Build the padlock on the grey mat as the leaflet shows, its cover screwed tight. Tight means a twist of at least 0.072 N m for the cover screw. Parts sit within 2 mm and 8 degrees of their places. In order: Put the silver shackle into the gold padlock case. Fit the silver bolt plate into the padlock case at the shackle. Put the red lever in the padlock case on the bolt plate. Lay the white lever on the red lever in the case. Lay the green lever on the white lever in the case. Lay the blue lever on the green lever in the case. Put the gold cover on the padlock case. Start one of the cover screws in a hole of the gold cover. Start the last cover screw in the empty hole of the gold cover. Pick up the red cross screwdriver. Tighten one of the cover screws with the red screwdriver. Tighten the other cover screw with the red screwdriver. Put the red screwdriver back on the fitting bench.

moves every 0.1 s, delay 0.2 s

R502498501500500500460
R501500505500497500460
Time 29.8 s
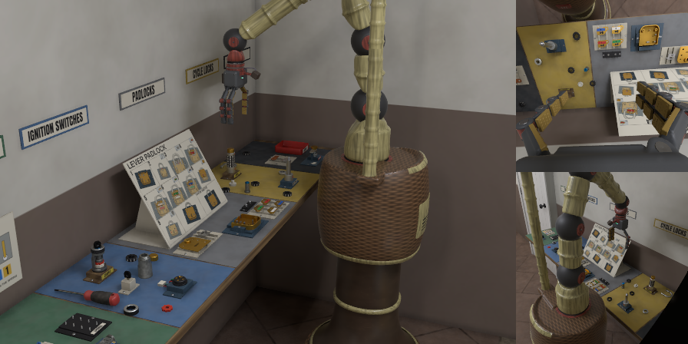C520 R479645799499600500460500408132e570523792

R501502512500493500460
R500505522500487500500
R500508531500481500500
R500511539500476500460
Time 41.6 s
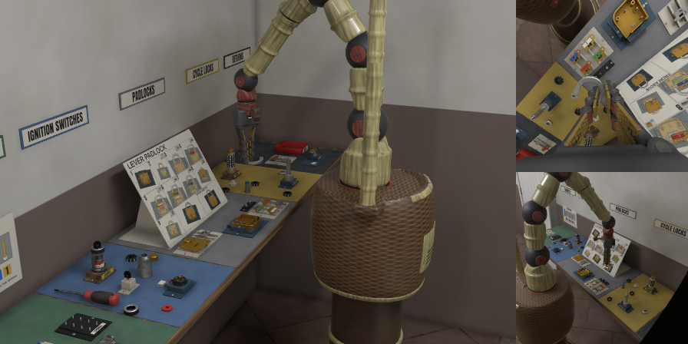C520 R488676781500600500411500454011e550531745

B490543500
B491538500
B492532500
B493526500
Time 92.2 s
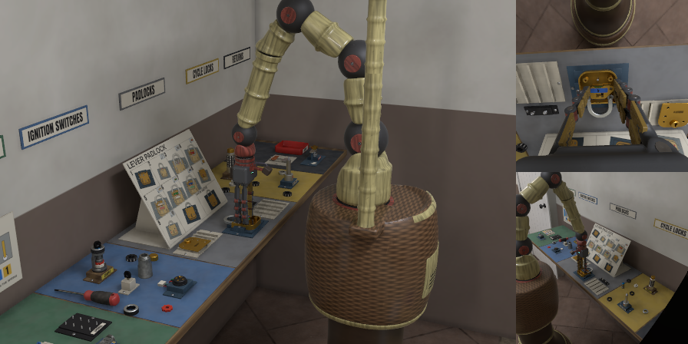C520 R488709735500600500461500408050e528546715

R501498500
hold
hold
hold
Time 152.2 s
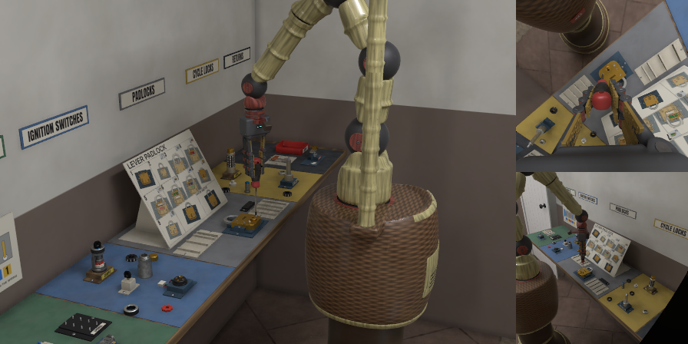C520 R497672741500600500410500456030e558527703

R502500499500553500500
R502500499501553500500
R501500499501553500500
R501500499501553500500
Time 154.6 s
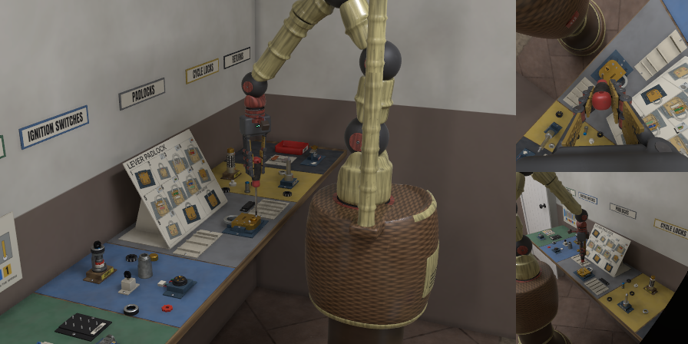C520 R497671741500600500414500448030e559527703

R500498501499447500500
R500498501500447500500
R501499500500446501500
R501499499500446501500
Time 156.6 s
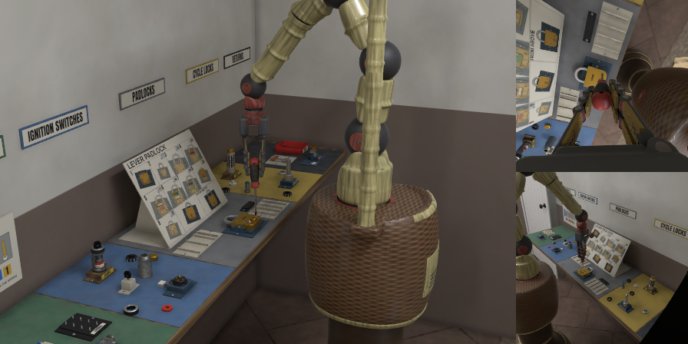C520 R496672741500600500600500491030e558528703

R502500501500548500500
R502500500500552500500
R502500500501553500500
R502500500501553500500
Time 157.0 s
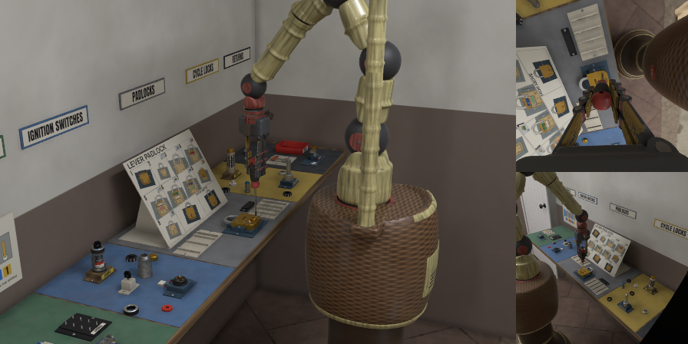C520 R496672741500600500576500436030e558528703

R502500500500553500500
R503500501500553500500
R503500500500553500500
R503500500500553500500
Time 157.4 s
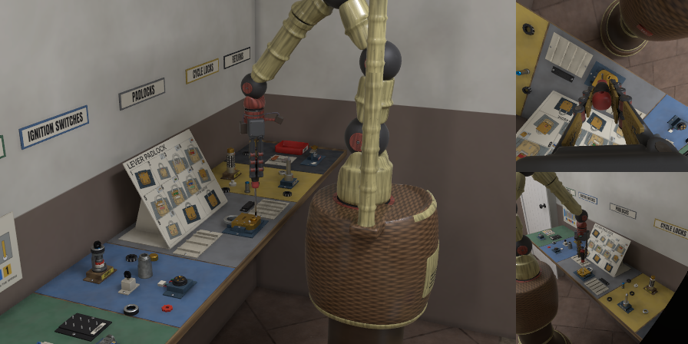C520 R496672741500600500508500400030e558528703

R502500499501551500500
R502500499501539500500
R502500500500525500500
R502500500500519500500
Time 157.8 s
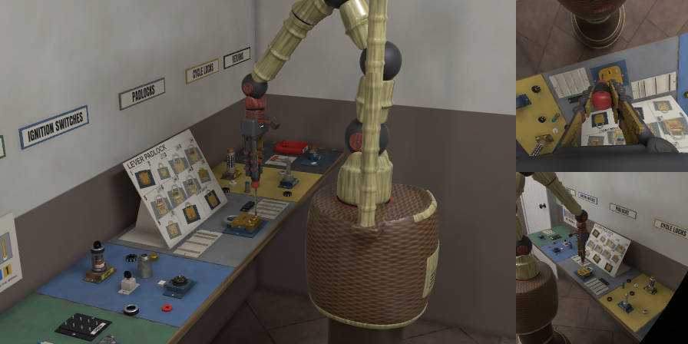C520 R497672741500600500437500422030e558528703

R502500500500518500500
R502500499500518500500
R502500499500520500500
R502500499500532500500
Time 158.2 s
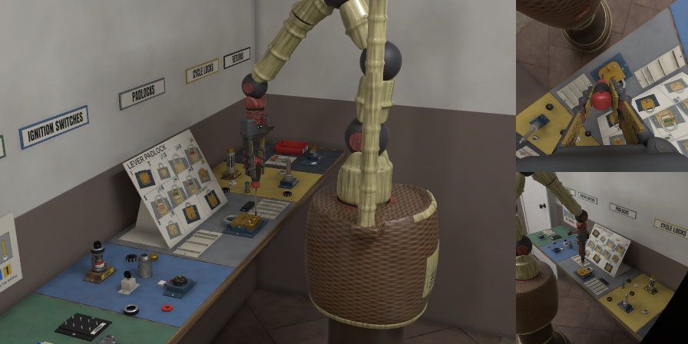C520 R497672741500600500418500443030e558528703

R502500499500545500500
R502500499500552500500
R502500499500553500500
R501500499500553500500
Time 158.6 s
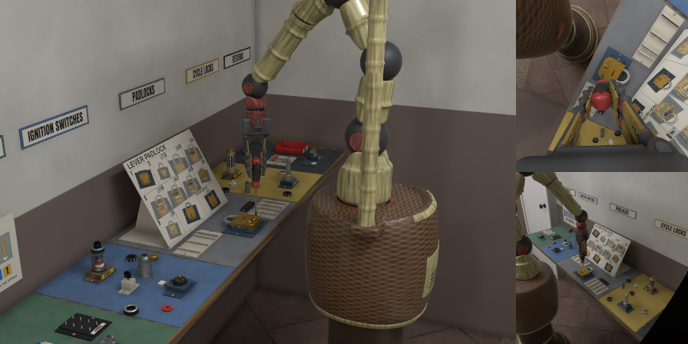C520 R497672741500600500400500494030e558528703

R501500499501553500500
R501500499501553500500
R501500499500553500500
R501500499500553500500
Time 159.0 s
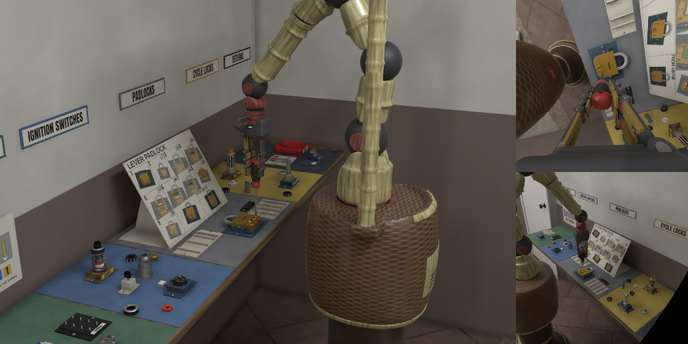C520 R497672740500600500426500567030e558528703

R501500499500549500500
R501500500500534500500
R501500500500519500500
R501500500500511500500
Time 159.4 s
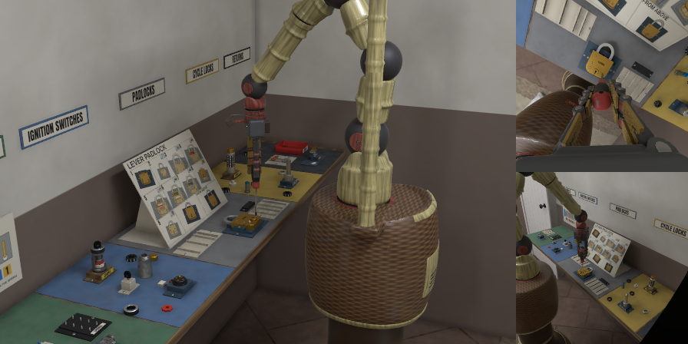C520 R496672740500600500490500600030e558528703

R502500500500509500500
R502500500500510500500
R502500500500507500500
R502498500500493500500
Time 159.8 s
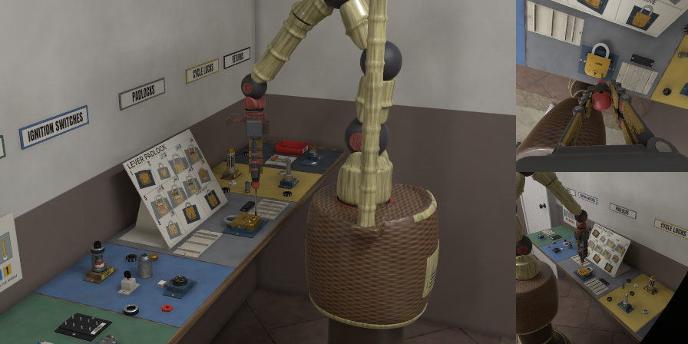C520 R496672740500600500509500600030e558528703

R502496500500476500500
R502496500500461500500
R502497500499451500500
R502498500499448500500
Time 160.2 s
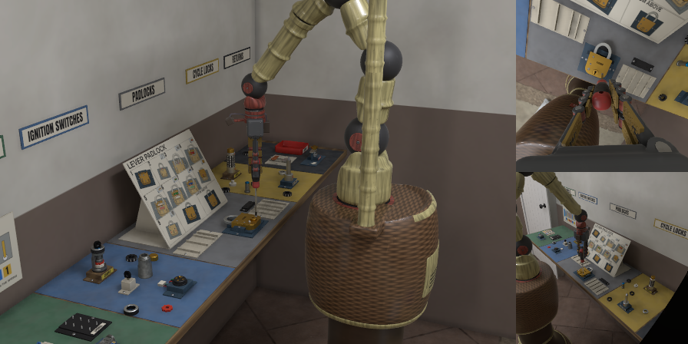C520 R496672740500600500489500599030e559528702

R502498501499447500500
R502498501500446500500
R502498501500447500500
R502499501499447500500
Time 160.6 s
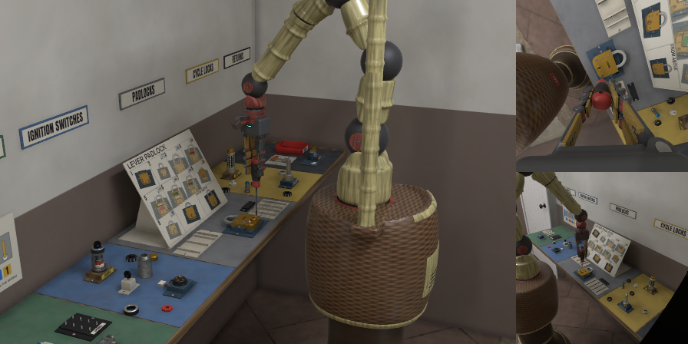C520 R497671740500600500421500562030e559528702

R501499501499446500500
R501499501499446501500
R501498501500446501500
R501498501500446500500
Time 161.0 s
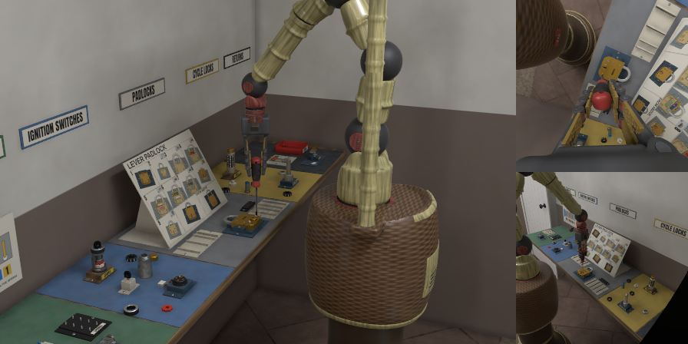C520 R497671741500600500401500486030e559528703

R501498501500446500500
R500499501499447500500
R500499501499447500500
R500498500500446500500
